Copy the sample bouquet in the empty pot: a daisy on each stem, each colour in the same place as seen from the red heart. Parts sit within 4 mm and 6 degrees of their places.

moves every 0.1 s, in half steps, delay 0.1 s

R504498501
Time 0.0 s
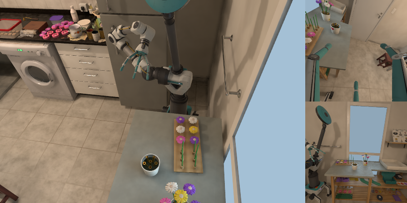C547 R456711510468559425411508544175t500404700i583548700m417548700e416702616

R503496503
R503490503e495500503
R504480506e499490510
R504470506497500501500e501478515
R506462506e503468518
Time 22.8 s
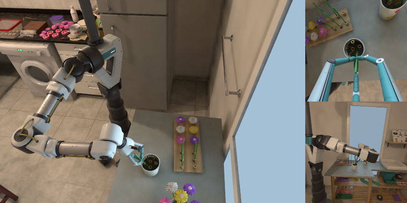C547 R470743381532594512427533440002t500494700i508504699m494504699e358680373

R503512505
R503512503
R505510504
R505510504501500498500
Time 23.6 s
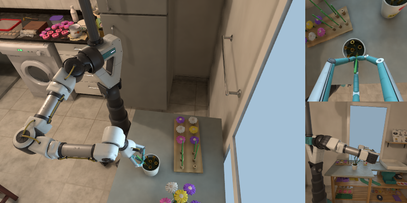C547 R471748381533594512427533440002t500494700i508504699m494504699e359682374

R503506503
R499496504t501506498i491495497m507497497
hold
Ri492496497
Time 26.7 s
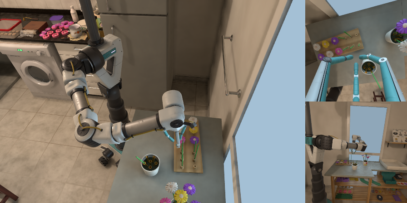C547 R521719392506600503422507438022t500482700i515509700m485509700e435669379

R600516529495500509500e602478567
R579520522
R550520514497500503500
R529518509
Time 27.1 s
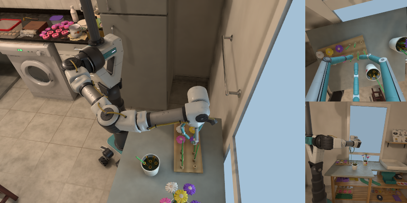C547 R538722396500600501422501438022t500482700i515509700m485509700e451665390

hold
R503504503
hold
hold
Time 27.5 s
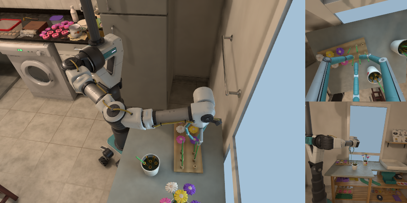C547 R540724397499600500422500438022t500482700i515509700m485509700e452666391

hold
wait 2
R506502500
R515506494
R522516490501500503500
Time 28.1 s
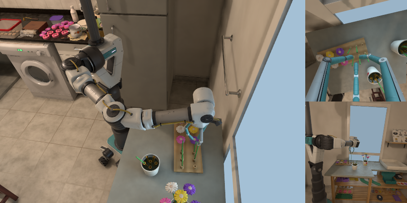C547 R541724396500600500422500438022t500482700i515509700m485509700e452666391

R522524490503500503500
R515534494
R507542498
R502558501
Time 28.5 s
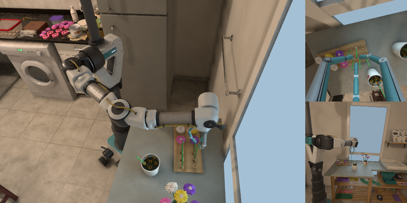C547 R544730394498600502422500438022t500482700i515509700m485509700e456667395

R499574504500500500500
R498590506
R498594506t500503500i497498500m503498500
R496586505t500504499i495497499m504497499
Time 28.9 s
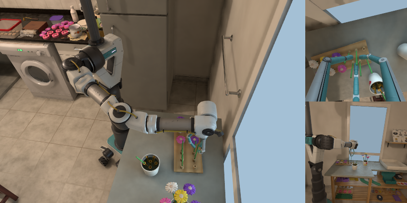C547 R544745395498600502422500438020t500483700i514509700m486508700e456674396

R496570505t500504498i495497498m505497498
R496548505t500502499i498498499m502499499
R499532504t500500501i502500501m499501501
Ri502501501
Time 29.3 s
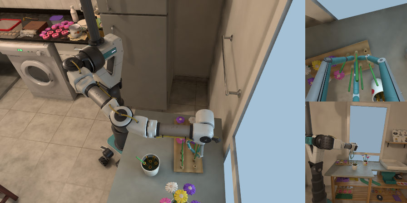C547 R544755395498600502422500438013t500487699i511506699m489506699e456679397

hold
hold
R499498504t500503500i498499500m502499500
Rt500505500i496498500m504497500
Rt500505500i496498500m504497500
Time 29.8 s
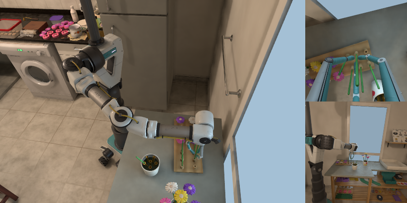C547 R544756395498600502422500438010t500489700i510506699m490506700e456680397

Rt500505500i496498500m504498500
Rt500505500i496498500m505498500
Rt500501500i500499500m501500500
Rt500503499i495497498m505497498
